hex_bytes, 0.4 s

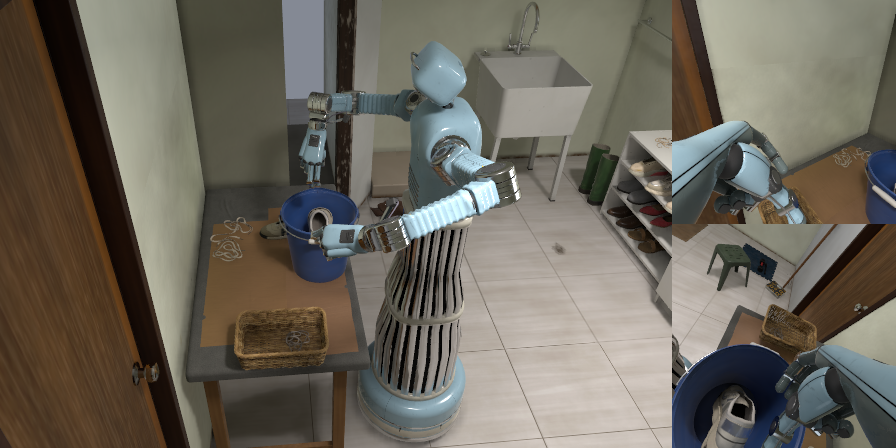R -44 1068 1685, 11 89 44, -24 45 -86, 66, tips 16 48 128, 26 130 128, 7 130 128, -9 63 71, -21 60 63. L 17 941 1147, 18 81 56, 97 -7 -21, 30, tips 17 -51 128, 16 -127 127, 7 -69 82, -9 -63 71, -21 -61 63. Camera 1477, 1 61 79, 100 -1 0

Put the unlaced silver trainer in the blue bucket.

79862F6B563B8AA94043D7FF7C980080083A801800839801800800800800800800800801800800800800B82800800800800800800800800800800800800800800800
